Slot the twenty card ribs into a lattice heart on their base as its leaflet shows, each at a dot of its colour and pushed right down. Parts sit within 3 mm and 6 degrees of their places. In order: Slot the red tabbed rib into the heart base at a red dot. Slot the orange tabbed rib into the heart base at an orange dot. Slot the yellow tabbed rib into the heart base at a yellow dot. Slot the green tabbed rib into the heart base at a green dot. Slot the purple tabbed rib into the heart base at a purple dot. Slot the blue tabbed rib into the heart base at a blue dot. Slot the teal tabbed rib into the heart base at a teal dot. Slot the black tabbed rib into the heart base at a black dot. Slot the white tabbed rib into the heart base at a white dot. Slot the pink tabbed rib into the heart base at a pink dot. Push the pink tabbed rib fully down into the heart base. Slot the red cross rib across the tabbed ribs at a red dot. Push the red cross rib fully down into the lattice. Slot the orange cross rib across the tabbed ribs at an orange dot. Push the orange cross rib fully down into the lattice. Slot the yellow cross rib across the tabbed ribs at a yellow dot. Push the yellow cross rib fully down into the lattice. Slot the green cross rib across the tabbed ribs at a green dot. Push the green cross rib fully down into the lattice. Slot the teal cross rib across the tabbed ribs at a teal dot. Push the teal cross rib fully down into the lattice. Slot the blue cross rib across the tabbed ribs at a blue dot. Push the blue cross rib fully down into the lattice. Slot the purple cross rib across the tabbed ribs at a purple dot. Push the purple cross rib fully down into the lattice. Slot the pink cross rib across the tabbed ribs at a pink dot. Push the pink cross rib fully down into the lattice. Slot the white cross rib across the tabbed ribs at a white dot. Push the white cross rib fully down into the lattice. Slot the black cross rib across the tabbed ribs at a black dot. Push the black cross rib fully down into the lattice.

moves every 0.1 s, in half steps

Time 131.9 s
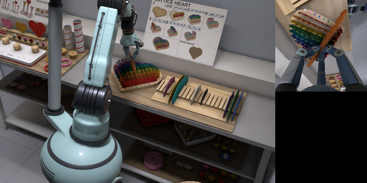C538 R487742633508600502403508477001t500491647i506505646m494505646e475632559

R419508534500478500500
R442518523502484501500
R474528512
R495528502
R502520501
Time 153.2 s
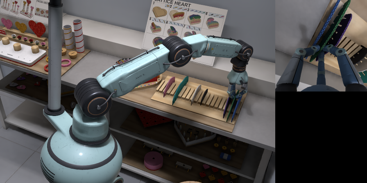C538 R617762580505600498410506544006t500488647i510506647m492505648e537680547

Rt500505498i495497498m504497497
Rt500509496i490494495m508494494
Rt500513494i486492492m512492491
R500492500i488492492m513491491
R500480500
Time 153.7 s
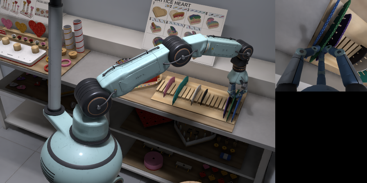C538 R617761580505600498410506544001t500490647i506505646m494505646e537680546

R500456500
R500432500
R492414504
R479410511499496502500
R457424524499492502500
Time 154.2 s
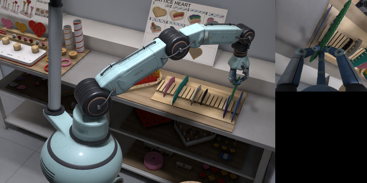C538 R614740582505600498409506542001t500489647i506505646m494505646e534671546

R428458537500488500500
R410482545500484500500
R403494549498482499500
R404498550500484500500
R405498548500484500500m511491492
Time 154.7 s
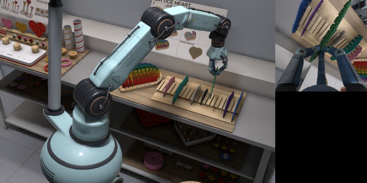C538 R589737595507600499404507528001t500490647i506505646m494505646e518651549

R403498549499484502500
R404500550499484502500
R403500549500482500500
R405498548500482500500
R405498548499484502500
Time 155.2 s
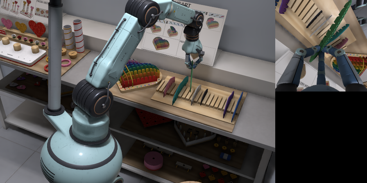C538 R562736608507600499401507512001t500489647i506505645m494504646e503640551

R407500548501484503500
R407500548502484501500t499512494i490493494m511490492
R403500549500484500500
R403498549500484500500
R404498550499484502500
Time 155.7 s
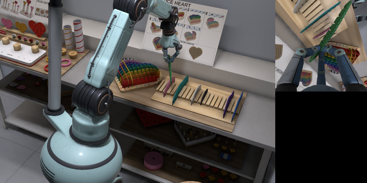C538 R536736621508600500400508497001t500490647i506505646m494504646e492635554

R407498548499484502500
R405500548502484501500
R404500550502482501500
R405500548500482500500
R404500550500484500500
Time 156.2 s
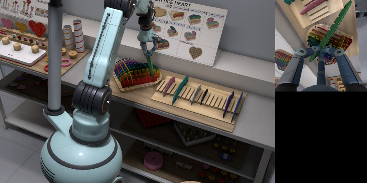C538 R509736634508600501402508481001t500490647i506505646m494504646e483634559

R406500550501484503500
R410500547501484503500
R416500541500486500500t499512493m510491492
R434504533500488500500
R460512521t499512494
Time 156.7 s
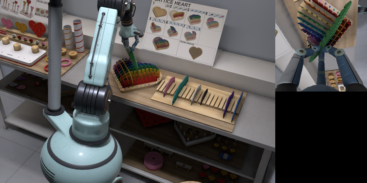C538 R487737646508600502405508468001t500490646i506505646m494504646e475636566

R484518509t499512494m510491493
R495514502502498501500
R498508499t499512494i491492494
R500502500t499512494
Rt499512493m511490492
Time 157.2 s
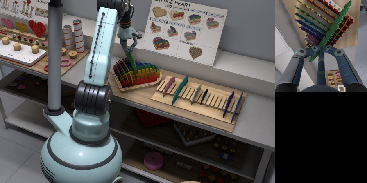C538 R486739646508600503406508468001t500490646i506505646m494504646e474638567

Rt499512493
Rt499512494
Rt499512494m510491493
Rt499512494
R500502500499500502500t498513493
R499506502497498501500t498513493m511490492
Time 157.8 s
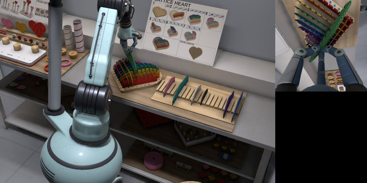C538 R486740646507600503406507467001t500490646i506505646m494504646e474638567

R501510503497496501500t498512493
R499514502t498512493m510490493
R500518500499498502500t498512493m510491493
R500524500t498512494
R502532501t498512494
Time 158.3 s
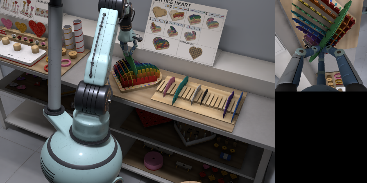C538 R486744647506600501406506465001t500490646i506505646m494504646e475640570

R500538500t498512494m510490493
R500540500t498513493m510490492
R500536500t498513493
R500528500t498513494m510491493
R500516500t498513494m509491494
